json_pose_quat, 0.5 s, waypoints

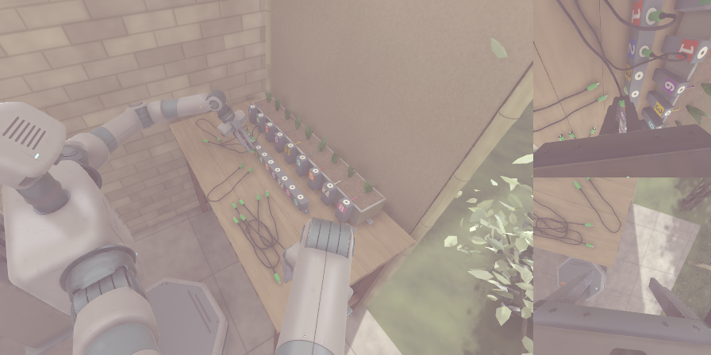R 406 -445 259, 0 0 -100, 0 -100 0, 128. L 705 242 93, 31 -40 -86, 95 10 29, 12. Base. Camera 213 -559 885, 40 56 -73, 80 -60 -1
{"right": {"position": [0.406, -0.445, 0.259], "rotation": [0.001, -1.000, 0.000, 0.001], "gripper": 0.128}, "left": {"position": [0.705, 0.242, 0.093], "rotation": [0.260, 0.671, 0.693, -0.040], "gripper": 0.012}, "base": [0.000, 0.000, 0.000]}

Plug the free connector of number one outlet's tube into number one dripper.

{"right": {"position": [0.406, -0.445, 0.260]}, "left": {"position": [0.782, 0.279, 0.153], "rotation": [0.187, 0.851, 0.385, 0.306], "gripper": 0.000}}
